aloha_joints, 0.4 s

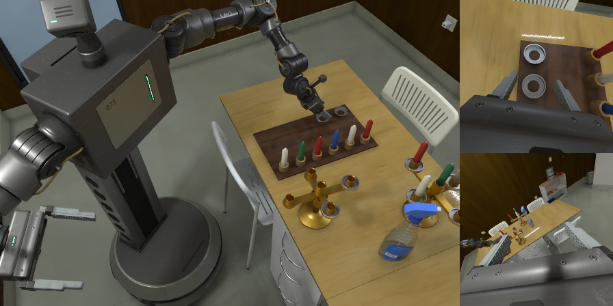R joints -25 79 87 137 -65 20 -53, 391 -398 579, 80 52 -30, 49 -86 -16, 110. L joints 70 72 -111 94 -26 -43 -39, 497 625 63, 47 43 -77, 67 -74 0, 74. Torso joints 771. Camera 792 -488 1195, -36 51 -78, 86 51 -6
[1.216, 1.253, -1.938, 1.642, -0.458, -0.748, -0.674, 0.67, -0.442, 1.385, 1.525, 2.391, -1.142, 0.352, -0.917, 1.00, 0.771]

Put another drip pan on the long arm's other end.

[1.211, 1.249, -1.939, 1.639, -0.451, -0.748, -0.676, 0.67, -0.442, 1.385, 1.526, 2.391, -1.143, 0.352, -0.916, 1.00, 0.771]
